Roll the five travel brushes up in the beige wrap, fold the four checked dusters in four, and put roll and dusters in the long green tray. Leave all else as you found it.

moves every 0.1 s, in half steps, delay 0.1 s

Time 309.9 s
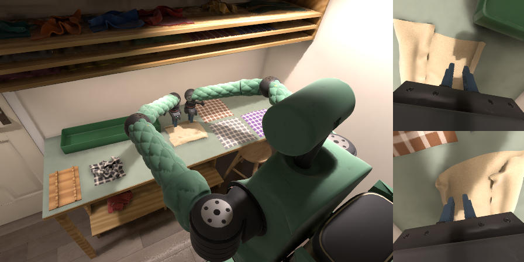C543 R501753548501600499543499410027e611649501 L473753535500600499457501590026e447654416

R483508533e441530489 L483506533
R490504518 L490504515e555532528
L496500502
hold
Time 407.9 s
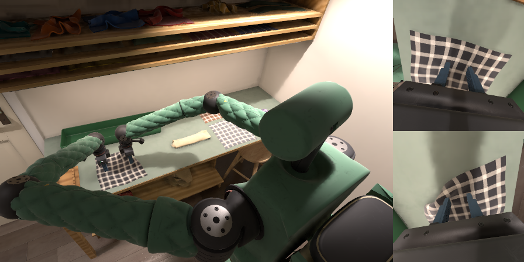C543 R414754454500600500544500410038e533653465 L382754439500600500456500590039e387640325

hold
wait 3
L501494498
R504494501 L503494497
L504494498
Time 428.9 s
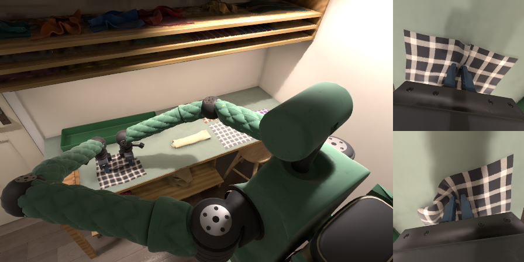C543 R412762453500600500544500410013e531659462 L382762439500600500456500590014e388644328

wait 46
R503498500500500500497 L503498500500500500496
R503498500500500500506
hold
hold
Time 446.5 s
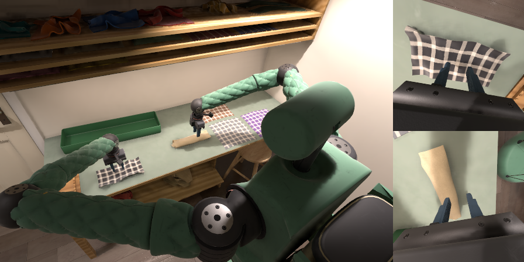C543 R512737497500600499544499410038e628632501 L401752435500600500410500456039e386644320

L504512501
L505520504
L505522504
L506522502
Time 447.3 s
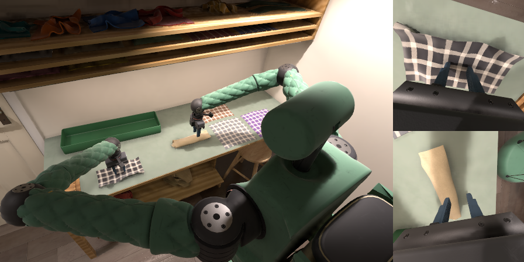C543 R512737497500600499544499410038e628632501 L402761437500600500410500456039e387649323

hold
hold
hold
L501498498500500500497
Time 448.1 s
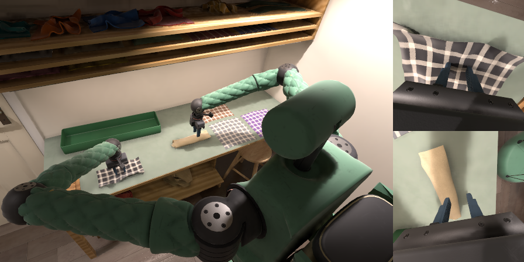C543 R512737497500600499544499410038e628631502 L402762437500600500410500456036e387648324

hold
L501498498500500500496
hold
L503498500500500500496
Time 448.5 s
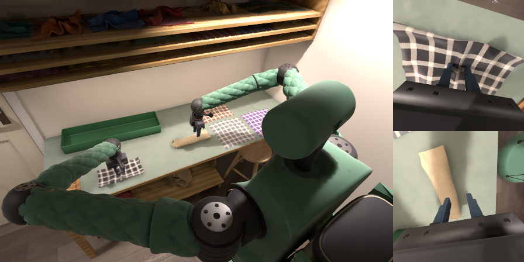C543 R512737497500600499544499410038e628631502 L402762437501600500410500456028e387648324

hold
L503498500500500500496
hold
hold
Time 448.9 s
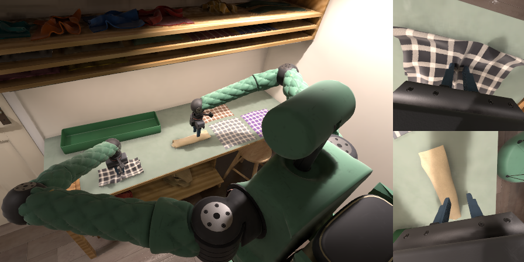C543 R512737497500600499544499410038e628631502 L402762437501600500410500456021e387648324

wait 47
L501498498502500501496
hold
L503498500500500500500
hold
hold
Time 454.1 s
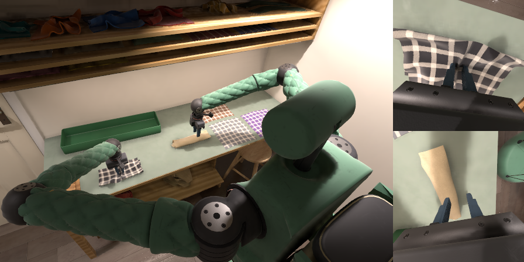C543 R512737497500600499544499410038e628631502 L402762437500600500410500456017e387648324

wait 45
L503498500500500500496
hold
hold
L501498498500500500497
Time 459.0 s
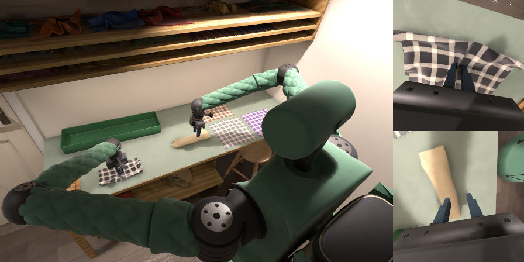C543 R512737497500600499544499410038e628631502 L402762437500600500410500456013e387649324

L501498498500500500493
hold
L501498498500500500510
hold
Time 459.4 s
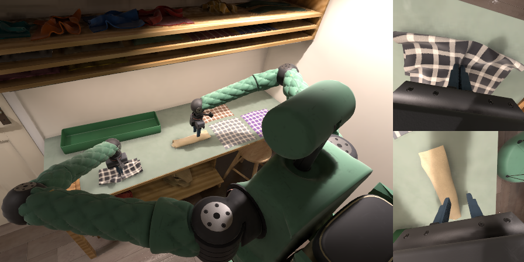C543 R512737497500600499544499410038e628631502 L402762437501600500410501456003e387649324

hold
hold
L504498498500500500497
hold
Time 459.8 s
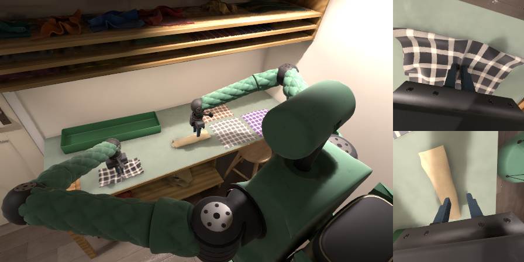C543 R512737497500600499544499410038e628631502 L402762437501600500410501456013e387649324

hold
L501498498499500502497
hold
L503498500500500500507
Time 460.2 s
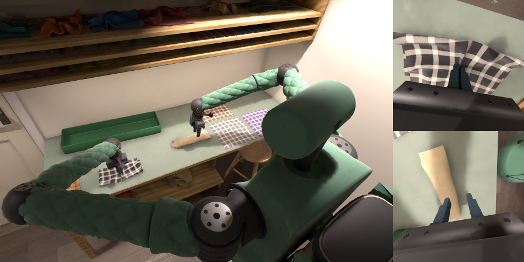C543 R512737497500600499544499410038e628631502 L402762437500600500410500456003e387649324

hold
L501498498
L501498498502500501497
hold
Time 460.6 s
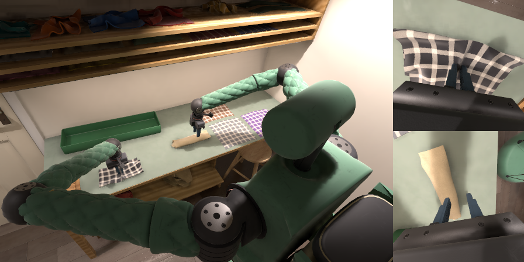C543 R512737497500600499544499410038e628631502 L402762437501600500410500456010e387649324

hold
L501498498500500500504
L503498500500500500495
hold
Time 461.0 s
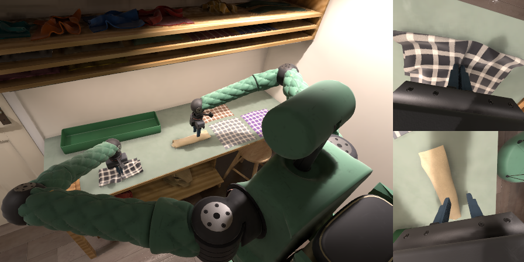C543 R512737497500600499544499410038e628631502 L402762437500600500410500456003e387649324

hold
L501498498
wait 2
L501486498
L501472498
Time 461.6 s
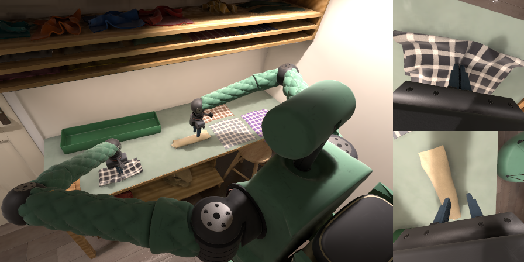C543 R512737497500600499544499410038e628631502 L402762437500600500410500456002e387649324

L503464500
L504462498
L503464500e501492514
L503470500e501490514
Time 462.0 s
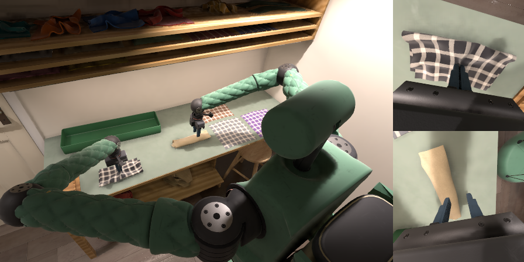C543 R512737497500600499544499410038e628631502 L402756437500600500410500456002e387646322

L503482500
hold
L501496498
hold
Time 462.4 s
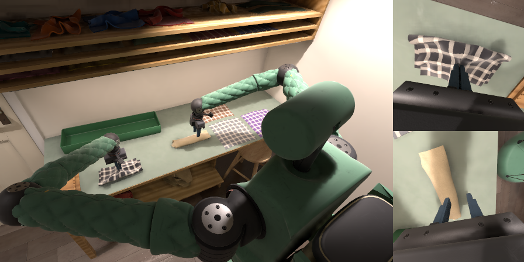C543 R512737497500600499544499410038e628631501 L402753437500600500410500456002e387644322

hold
L505506497
L507516492
L505520491
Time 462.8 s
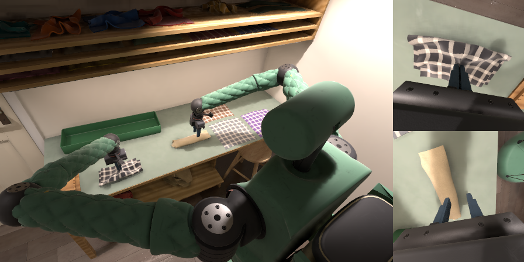C543 R512737497500600499544499410038e628631501 L402754436500600500410500456002e387644321

L506520490
L509516489
L509512489
L508508488
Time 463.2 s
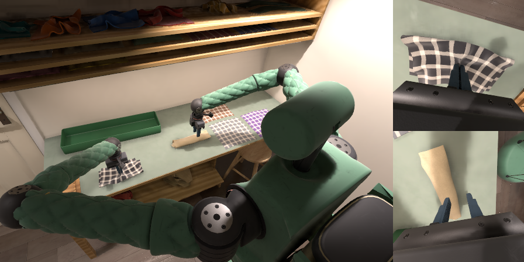C543 R512737497500600499544499410038e628632501 L403759434500600500410500456002e387647321

L506508487
L508508488
L506504490500500500515
L507500492500500500506
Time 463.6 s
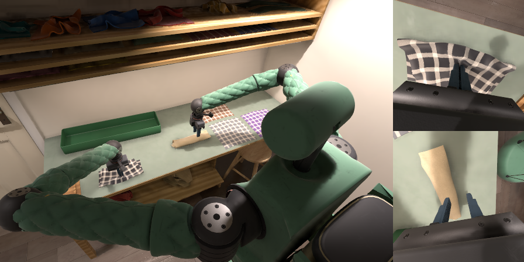C543 R512737497500600499544499410038e628632501 L404761432500600500410500456002e387648319

L504498495500500500508
hold
hold
hold
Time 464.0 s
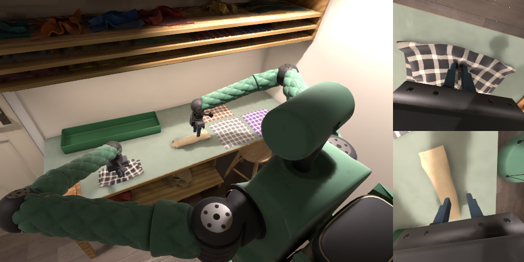C543 R512737497500600499544499410038e628632501 L405761431500600500410501456014e386648319

L503496500500500500508
hold
L504492498499500502507
L504480495
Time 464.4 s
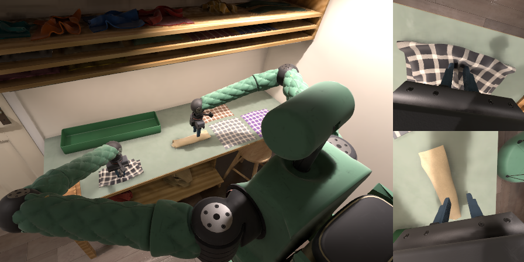C543 R512737497500600499544499410038e628632501 L405761431500600500410500456029e386648319

L505468494500500500507e500492506
L505462491e500488503
L505464494e499488504
L505480497
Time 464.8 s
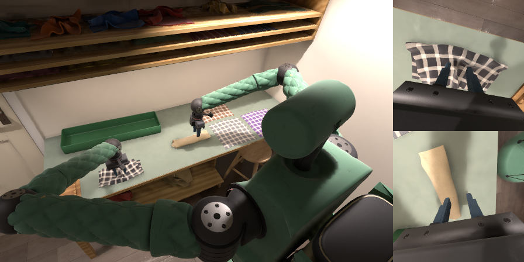C543 R512737497500600499544499410038e628631502 L405755430500600500410500456036e386645317

hold
L501494498
hold
hold
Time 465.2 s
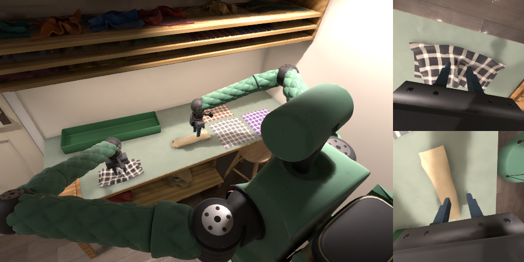C543 R512737497500600499544499410038e629632501 L406754430500600500410500456036e386644316

hold
L492498522500500500510
L484500544500500500520
L484502549
L486504541
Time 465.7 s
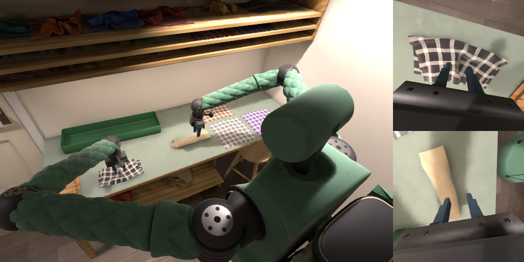C543 R512737497500600499544500410038e629632501 L403754434501600500410500456047e386645320

L491510526
L497518510e507512538
L499522504
L500524503
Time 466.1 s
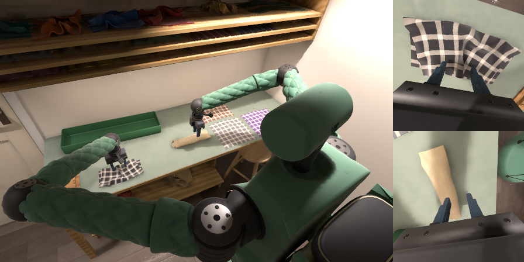C543 R512737497500600499544499410038e628632501 L401757441501600500410500456056e387647326

L502520501
L502508501
hold
L503496497
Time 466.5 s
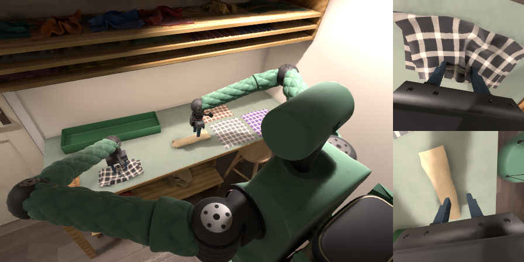C543 R512737497500600499544499410038e628632501 L401762441501600500410500456056e388649328

L504496493
L506498490
L506498490
L507494492500500500497
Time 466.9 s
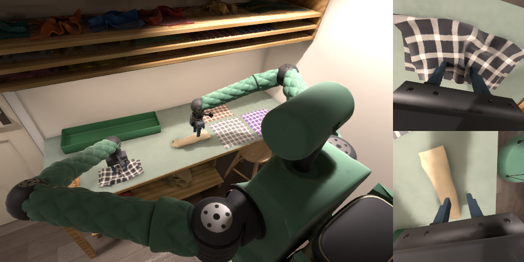C543 R512737497500600499544499410038e628632501 L401762440500600500410500456056e388649327

L505482494
L501470498500500500494
L500464500
L500466500
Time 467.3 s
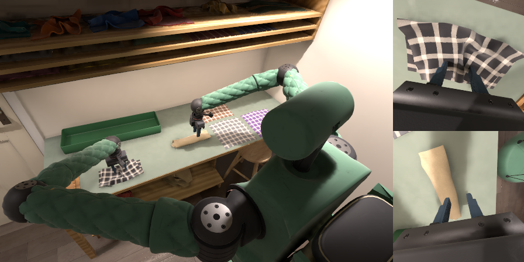C543 R512737497500600499544499410038e628632501 L401759439501600500410501456050e387648325

L500476500
hold
hold
hold
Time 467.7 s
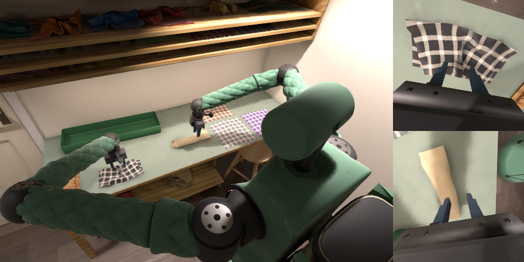C543 R512737497500600499544499410038e628632501 L401755439501600500410501456050e387646324

hold
R489498488502508501500 L500494500500514500500
R475500476502516501500 L499492502498528499500
R466500469503518503500 L497492500498532499500
R463500466503518503500 L496494499500532497500
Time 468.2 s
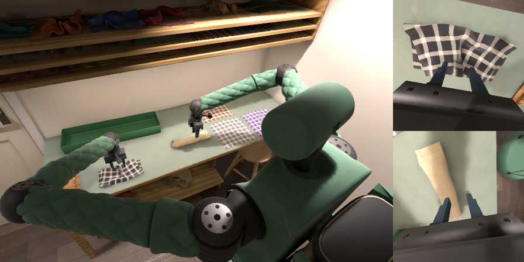C543 R509738495500600500539500408038e626632502 L400754439501600499406501466050e387646324

R463500466500518503500e449506498 L494492500500532497500
R459500462500518503500e447508497 L496490502498534499500e505504522
R459500462503518503500e443514496 L496490502498532499500e505500522
R457502458503518503500e440516496 L494490500500532497500e503504521
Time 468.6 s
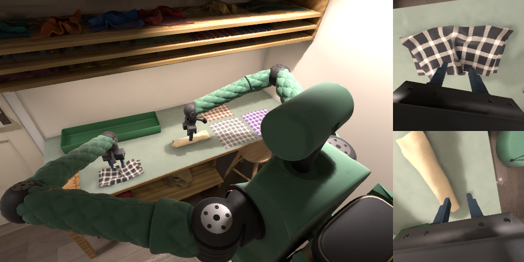C543 R500738487498600502525502403038e617632501 L399754440503600498400502491050e387646325

R453500457503518503500e434514494 L494492500500532497500e503506518
R454500458502518504500e438512492 L494490500500532500500e503506521
R451500456502518504500 L493490502498532499500e505508522
R450500454502518501500 L493490502500532497500e503508521
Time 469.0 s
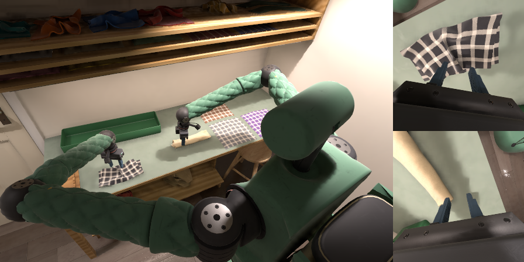C543 R489739478496600504511504401038e605633500 L397752440504600497401504515050e387645325

R450498457502518501500 L494490500500532497500e505504522
R451502456502518504500 L494490500498532499500
R448496456502518504500 L495486503500532500500
R452506454500516503500 L496496499498532499500
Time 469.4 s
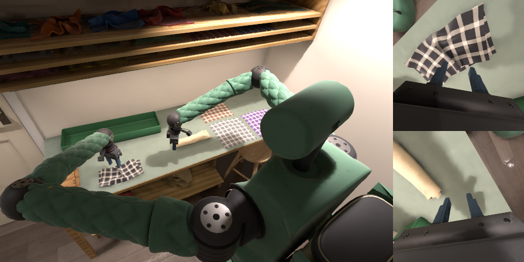C543 R478739470496600506499506400038e591633498 L395751441505600496407506536050e387644326

R451500456502516504500 L493490502500532497500
R451500458503518503500 L495490503500532497500
R453500460503518503500e434516475 L496490502498532499500
R453502460502518504500e438516474 L496490502498532499500e505502522
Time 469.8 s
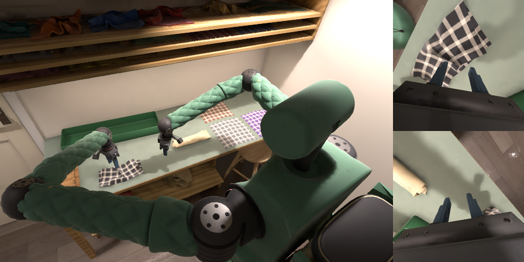C543 R465741459495600508484507402038e579637494 L393750441506600494421508561050e388645327

R456502462502518504500 L497492500498532499500e505500525
R456498465503518503500 L496492502500532497500e505504525
R459502468503518503500 L497494500500534497500
R461504469502518504500 L499494502498534499500
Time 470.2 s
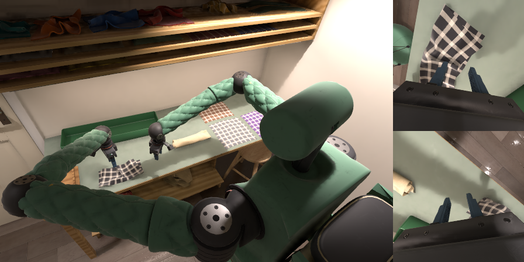C543 R455741451494599510470508405038e567638489 L392749442505600492438510578050e388644328

R465502473500516503500 L500494503500532497500
R468502475500516503500 L502496501500532497500
R467502477502516504500e458518475 L503498500501532496500
R469502478502514504500e458516475 L505498504501530496497
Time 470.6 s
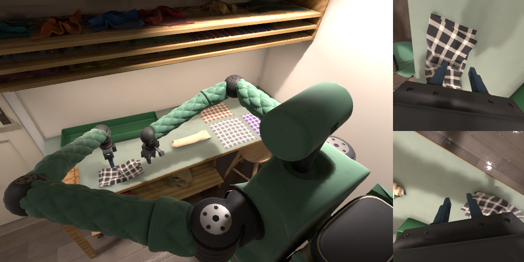C543 R446743445494599512457508410038e558641485 L391749442505599490461511591050e388645329

R467504477502514504500e458520475 L505498504501532496500e506514524
R469508478502514504500e460526473 L506502502500532494500
R467500480500514506500 L506494505501532493500
R471508478499514504500 L509502502501532493500
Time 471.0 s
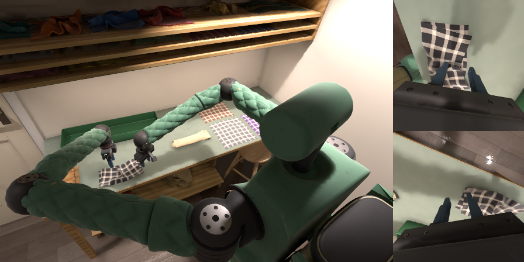C543 R438744441493599514448508415038e550642480 L391749443507599489484512598047e388645331

R470506480500514503500 L507500504501530496500
R470504480502514504500 L507500504500532494500
R470506480502514504500 L507500504500532494500
R472508481502514504500e464524469 L507502504500532494497e507512529
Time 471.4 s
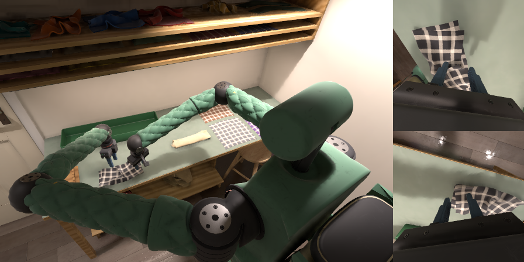C543 R431746436492599515438507421038e544646475 L393750444509599487509512599047e389647333

R472508481502514504500e462522467 L509502505502532494500e507510529
R473506482500514506500e465524470 L510500503502532494500
R473506482500514506500 L510500503500532494500
R476506485502514504500 L509502505500532494500
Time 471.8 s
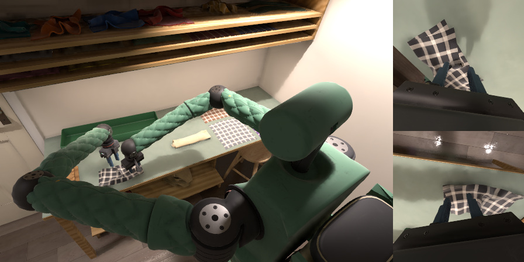C543 R424749432491598517430505429038e538648470 L394751445510598486534510593044e389647335

R476506485500514503500 L509502505500530494500
R477506483500514503500 L509502502500532494497
R479508485502514504500 L509502502502532494497
R479506485502514504500 L507502504502532494500e508512528
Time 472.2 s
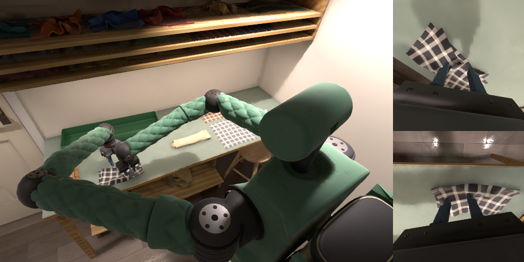C543 R418751429491598518422504437038e533652466 L395752446511598483556508582044e390649338

R479504487500514506500 L507500504500532494500
R482504487500514506500e477518472 L509498505500532494500
R484504489502514504500 L509502502500532494500
R484502489500514503500 L507500501502532494500
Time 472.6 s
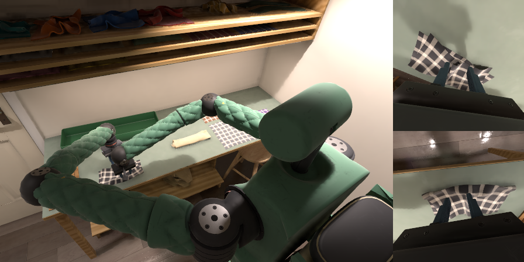C543 R413753426489597520416502446038e529654461 L397753447511597480575505566041e391649340

R486504488500512503500 L506500500502530494500
R488502490502512504500 L504498501500528494500
R495500493500508503500 L504498501500518497500
hold
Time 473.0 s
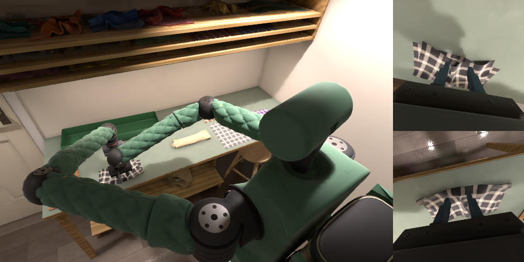C543 R409755424489597522411500455038e525656457 L397754447511597478589500546041e391651342

hold
hold
R501504498 L501504498500502500500
R500514500 L501514498500504500500
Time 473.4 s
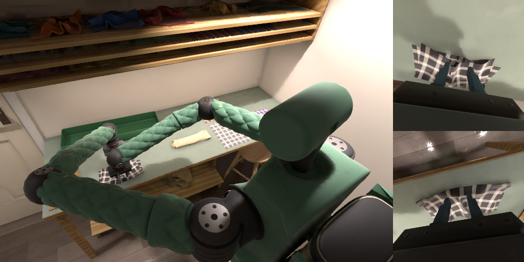C543 R409755424489597521410500456038e525656457 L398754448511597478590500544041e391651342

R500522500 L503522500500504500500
R501522498 L503524500501504498500
R503520497 L504520498501504498500e509518521
R503516497 L503516497500504500500
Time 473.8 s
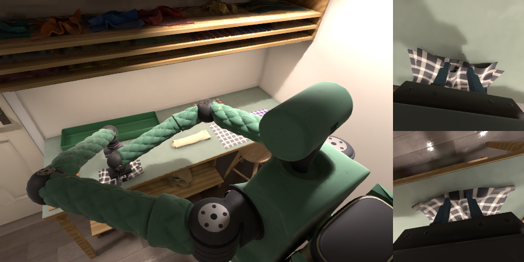C543 R408759424489597521410500456038e525659456 L398759448511597478591499541041e392654343

R501506498 L503506500
L501500498500500500497
L501500498500500500509
hold
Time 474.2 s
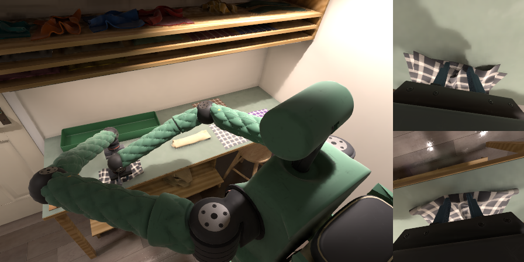C543 R408762424489597521410500456038e524661455 L398762447511597478592499539041e392654344

hold
hold
hold
R503500500500500500497 L501498498500500500496
R503500500500500500508
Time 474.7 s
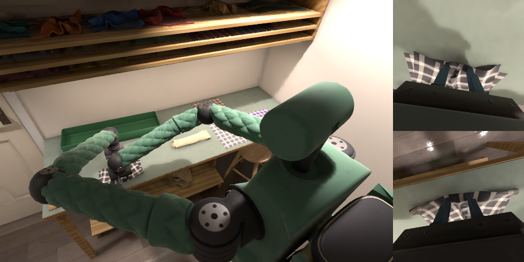C543 R408762424490597522410500456038e524661455 L398762447510597478592499539040e392654344

hold
hold
R503500500500500503496 L503498500500500500496
hold
